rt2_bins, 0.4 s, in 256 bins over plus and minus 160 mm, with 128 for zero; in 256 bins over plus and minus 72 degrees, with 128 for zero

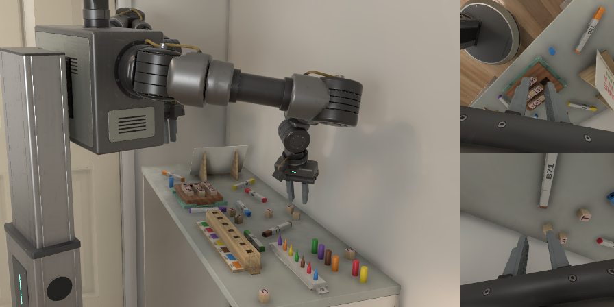R 528 -248 90, 31 15 -94, -45 89 -1, 29. L 394 221 182, 2 -6 -100, 97 24 0, 25. Base. Camera -524 -1244 597, 60 75 -26, 78 -62 3

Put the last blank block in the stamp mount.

0 96 46 129 127 131 105 188 162 43 127 119 126 138 197 128 128 128
